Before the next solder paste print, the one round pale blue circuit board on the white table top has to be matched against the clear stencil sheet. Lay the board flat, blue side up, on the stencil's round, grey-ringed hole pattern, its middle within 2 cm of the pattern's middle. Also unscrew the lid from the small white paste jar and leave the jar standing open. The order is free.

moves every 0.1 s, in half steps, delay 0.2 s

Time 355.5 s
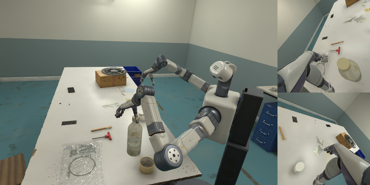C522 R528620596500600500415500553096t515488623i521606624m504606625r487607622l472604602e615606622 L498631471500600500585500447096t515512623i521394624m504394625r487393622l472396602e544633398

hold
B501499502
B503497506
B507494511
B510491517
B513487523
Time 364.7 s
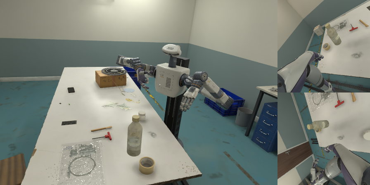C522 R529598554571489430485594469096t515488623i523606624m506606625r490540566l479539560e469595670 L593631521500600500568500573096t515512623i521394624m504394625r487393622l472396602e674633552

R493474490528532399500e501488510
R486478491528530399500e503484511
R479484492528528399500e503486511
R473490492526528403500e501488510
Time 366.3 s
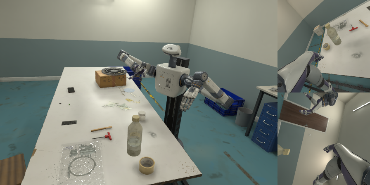C522 R506593549461519410579457456096t515488623i523606624m506606625r490540566l479539560e471584677 L593631521500600500568500573096t515512623i521394624m504394625r487393622l472396602e674633552

R494502500500504492500
hold
hold
R500500500
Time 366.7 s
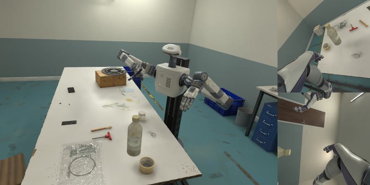C522 R504594549460524412572449453096t515488623i523606624m506606625r490540566l479539560e471583678 L593631521500600500568500573096t515512623i521394624m504394625r487393622l472396602e674633552

hold
Rt500502501i500497501m500498500 Lt500498501i500502501m500502500r500502500l500502501
R505514511509500495500t500512501i500486501m500488500 L486512511507504507500t500496501i500505501m500505500r500505500l500503502
R514536526521502488500t500511501 L464530526518510516500t500496501m500505500r500505500
R518548536529504484500t500506500i501494500m500489500 L452540537525514520500t500494501i500506500m500505500r500505500
R519550537532504481500t500505500i501498500 L448542538525514523500t500497501i500501500m500501500r500504500l500504502
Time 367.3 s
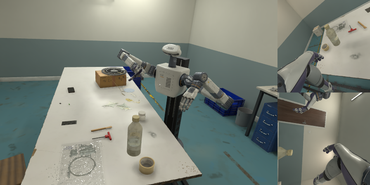C522 R505596551460529413571449451087t515495624i523596626m506599625r490540566l479539560e471582678 L590633523496600504570500572096t515509624i521398625m504397625r487397622l472398603e674633553

R518552536533504482500t500506501i500498500m500498500r500500499l500500499 L448544538525514523500t500489502i500505501m500502500
R519552534533502482500t500503500i500499500m500499500r500500499 L450544537525514523500t500499500i500501500m500501500r500502500
R519552534533502482500r499500500 L447546537526514522500t500491501i500506501m500503500
R518552536533504482500r500500501 L447546537526514522500t500484501i500510501m500505500
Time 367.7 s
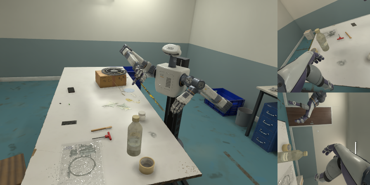C522 R508608559463553423563454438074t515503625i524591626m506592625r490540566l479539560e477572683 L579641531482596522577500564085t515501626i521403626m504400625r488401622l472402606e674640554

R516552534531504484500 L448546538525514523500t500504499i500498500m500501500l500498499
R518552536530504482500i500499500 L450544537525514523500t500509498i500495499l501500500
R519552534532504481500 L448546538525514523500
R518552533533504482500 L445546538525514523500
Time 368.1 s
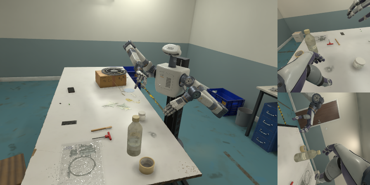C522 R512620567470573439556462427075t515502624i524592626m506592625r490540566l479539559e485563685 L567651540470586542583502556076t515496626i521407626m504403625r488402622l472401605e669653555

R518552533531502484500 L447546537526514522500e457574524
R518554533531502484500 L447546537526514522500
R515554533533504482500 L447548540525514523500
R515554533533504482500 L447548540525514523500
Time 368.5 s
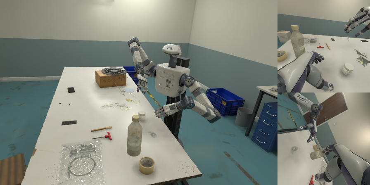C522 R517632575479588458550473418074t515502624i524591626m506592625r490540566l479539559e495554683 L556660549462570561588507547086t515504624i521403625m504402625r488402622l473402606e662667560

R518552533530502482500e535490470 L448546538524514522500
R518554533530502482500e506506475 L447546537524514522500
R511556531531504484500e489514474 L451546536521512519500
R509558527531504484500e482520467 L458550537519510517500
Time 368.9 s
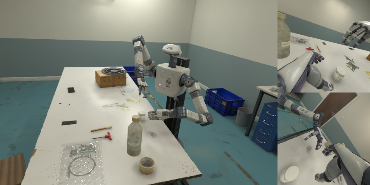C522 R521644583490597480546486412074t515502624i524591626m506592625r490540566l479539559e506549678 L544669557459551575591514539086t515504624i521403625m504402625r488402622l473402606e652681567

R511558520524504488500e478524468 L468548536514508512500
R511556514513502493500e477526473 L475546532
R505554509e474528475 L481544529
R501554504e472530474 L485546531
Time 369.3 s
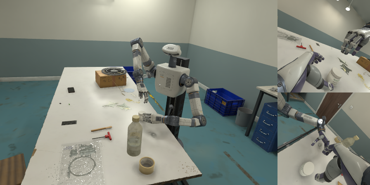C522 R523655589499600498543499410074t515502624i524591626m506592625r490540566l479539559e502553671 L536677564460538584592519535086t515504624i521403625m504402625r488402622l473402606e643691575

R500554503e474532473 L487546529
R500556500 L487548529
R500542500 L491534522
R500518500 L496516510
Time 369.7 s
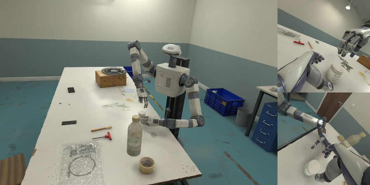C522 R523668590500600500543500410074t515502624i524591626m506592625r490540566l479539559e497559666 L532688571460537584592520535086t515504624i521403625m504402625r488402622l473402606e642695580

hold
hold
hold
R499514499 L490504518
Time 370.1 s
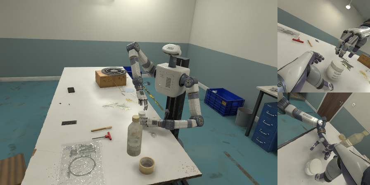C522 R524672590500600500543500410074t515502624i524591626m506592625r490540566l479539559e494563663 L531691574460537584592519535086t515504624i521403625m504402625r488402622l473402606e641696583

R497528500 L481508538
R496536501 L476512548
R496534498 L476512545
R499530499 L479510542
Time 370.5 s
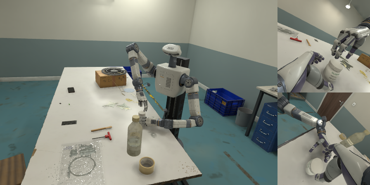C522 R523675590500600500543500410074t515502624i524591626m506592625r490540566l479539559e493565662 L529693578460537584592519535086t515504624i521403625m504402625r488402622l473402606e640697584

R500528500 L481508538
R500526500 L484508535
R499524501501500499500 L487506529
R499522501 L494502517
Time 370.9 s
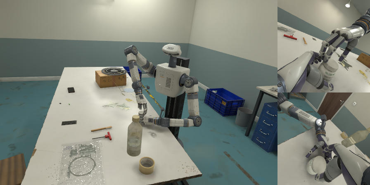C522 R523681590500600500543500410074t515502624i524591626m506592625r490540566l479539559e490570659 L525695586460537584592519535086t515504624i521403625m504402625r488402622l473402606e639699588

R500520500 L497500506
R501514499
Rm500501500
hold
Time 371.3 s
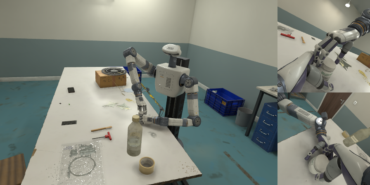C522 R523686590501600500543500410074t515502624i524591626m506591625r490540566l479539559e488574657 L523695590460537584592519535086t515504624i521403625m504402625r488402622l473402606e638700590

R500500500
hold
Rt500506500i500496500m500495500 Lt500495500i500505500m500505500r500505500l500503501
hold
Rt500506500i500496500m500495500 Lt500495500i500504500m500505500r500505500
Rt500505500i500496500m500495500 Lt500495500i500505500m500505500r500505500l500506503
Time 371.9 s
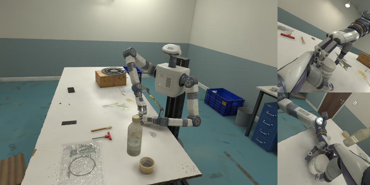C522 R523686590501600500543500410072t515503624i524590626m506590625r490540566l479539559e487574657 L523695590460537584592519535084t515503624i521404626m504403625r488403622l473403606e638700590

Rt500505500i500496500m500495500 Lt500495500m500505500r500505500l500512503
Rt500505500i500496500m500495500 Lt500495500i500504500m500505500r500505500l500511502
Rt499500500i500496500m501500500 Lt500495500i500505500m500505500r500505500
Ri500495500 Lt500495500m500505500r500505500l499504500
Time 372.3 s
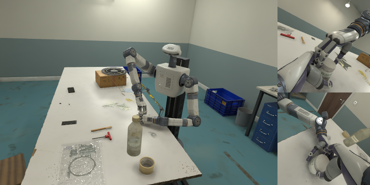C522 R523687590500600500543500410059t515510624i524584626m506583625r490540566l479539559e488574656 L523695590460537584592519535070t515496624i521411625m504410625r488410621l473411609e638700590

Rt500501500i500500499m500499500 Lt500496500i500505500m499500500r500505500l499505500
Rt501514499i499495499m499492498r500500498l500500499 Lt500496500i500499500m500499500r500505500
Rt502528496i499489499m499486497r500500497l500500497 Lt500499500i500501500m500501500l500499500
Rt502536492i498483498m500483496r500500497l501500497 Lt500486499i500507500m500505500l499497500
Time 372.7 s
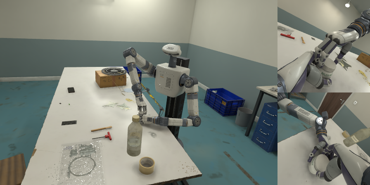C522 R523687590501600500543500410058t515509624i524582625m507583626r490540566l479539559e488574656 L523695590460537584592520535062t515491624i521415625m504414625r488417621l473419609e638700590

Rm500483496r500500497 Lt501474496i500515499m500508499r500503500
Rt502536491i498482497m500482495r500500497l501501498 Lt502465493i499519498m500510499r500505500l499500500
Rr500500497l501501498 Lt502467493
Rr500500497l500500498 Lt502466492i499521497m501512498l499504500
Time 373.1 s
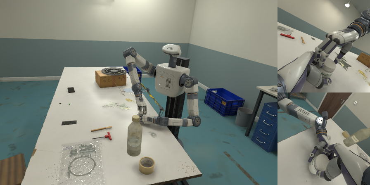C522 R523687590500600501543500410053t515513624i524581625m506582625r490540563l479539556e488574656 L523695590460537584592520535058t515488624i521416626m504414625r488418622l473418609e638700590

Rt503535491r500500497l500500498
Ll499502500
Rr500501498l500501498 Lr500505499
hold
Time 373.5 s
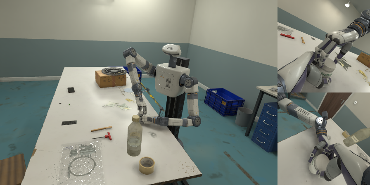C522 R523687590500600501543500410053t515513624i524581625m506582625r490540559l479540553e488574656 L523695590460538584592520535057t516487624i521416625m504415625r487419622l473420609e638700590

hold
Rr499501499l500501499
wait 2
Rr500501499
hold
R500500500500494500500
R500500500500482500500
R500498500500470500500
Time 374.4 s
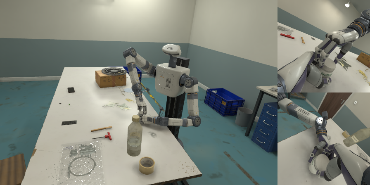C522 R523687590500600501544500410053t515513624i524581625m506582625r490542556l478542551e488574656 L523695590460538584592520535057t516487625i521416625m504415625r487419621l473420609e638700590

R500498500500460500500
R500500500500448500500e480526502
R501500501500434500500t495535491i499481497m501483496r500501499 Lt499465491i500519498r501504500l498500500
R504498502500420500500
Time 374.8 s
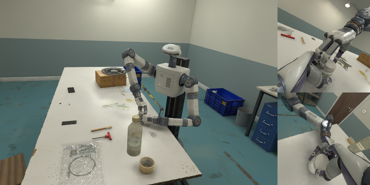C522 R522686590500600501563500422053t522513624i523581625m505581625r490542556l478542551e485577657 L523695590459537583591520536057t517488625i521417625m504416625r487420621l473420609e638700590

R503498503501408499500t488535491e476558481
R501498501501402499500e471580478
R500500500501400499500e481588468
R499500499500400500500e494590459
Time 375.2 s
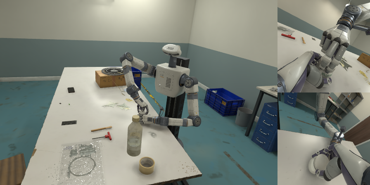C522 R523686590500600500596500471053t516513624i524581625m505581625r490543556l478542551e480586655 L523695590459537583591520536056t516488625i521418625m504416625r488420621l473420609e638700591

R501498499500400500500t502535491i498483497m501481495e504590455
R501500499501400501500e522574445
R501500499501400501500
R503502497501398501500
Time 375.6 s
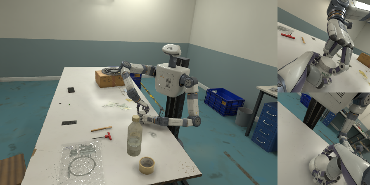C522 R522686590500600500591500541053t515513624i524580625m506581625r490543556l478542551e478604648 L523695590460537584591519536056t517488625i521417625m504416625r488420621l473420609e638700590

R503502497501400499500t493535491m501482496 Lt497465491
R503502497501406499500
R504504499503416500500t489534491i499481497 L501500501497502500500
R504504499503438500500e526512475
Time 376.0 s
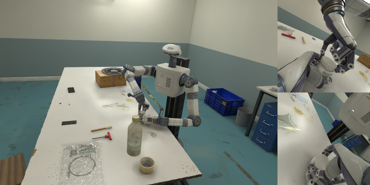C522 R522686590500600499542501591052t522514624i523581625m506581625r490543556l478542551e487610637 L523695590459536584591519537056t518487625i520416625m505416625r488420621l474420609e638700591

R503502500503470500500
Rt501535491i497484497
Rt504535492m499481495
L499502499
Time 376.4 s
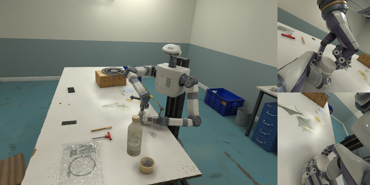C522 R522686590500600500508500600053t509513624i525579625m508582626r490543556l478542551e492611632 L523695590459537583591519536056t515488624i521417626m505416625r488419621l473420609e638700591

Rt506535492
Re506490497
R504500502500500500500t507536492e513476493
Rt506531494i498486498m499484496e517470492
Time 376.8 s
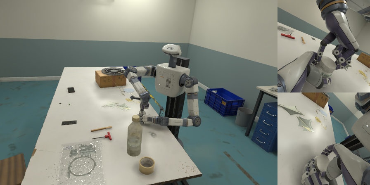C522 R522686590500600500508500600053t510513624i525579625m507582626r490543556l478542551e492611632 L523695590460537583591520535056t515488624i522417626m505416625r488419621l473420609e638700590

R503500500t502513499i499494500m500493499e516474493
Rt498500500i500501500m500501500e511484495
Rt498498500i500503500m500503500
Rt498496500i500505500m500505500
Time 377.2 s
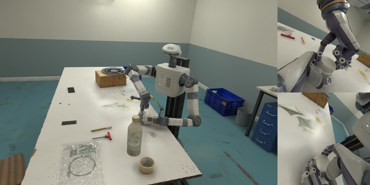C522 R523686590499600500507500600055t511511624i525580625m507582626r490543556l478542551e495606631 L523695590460538584592520535056t515488624i522418626m505416625r488419622l473420609e638700590

Rt501488500i499513500m500512500r500499504l500499503
Rt503490500i499509500m500508500
Rt504493500m499503500r500498507l501498506
Rt505496500
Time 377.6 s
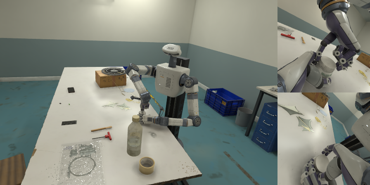C522 R523686590500600500508500600071t510505624i524590626m507591626r490542558l478541552e495605631 L523695590460538583591519535056t515488624i521417626m504416625r488419622l473420609e638700590

Rt505496500r500500503l500500503
Rt506496499r500500502l500500502
R497492497500504500500t506496499r500500502l500500502
R496484498500510500500
R496476498499532501500t505495500r500500502
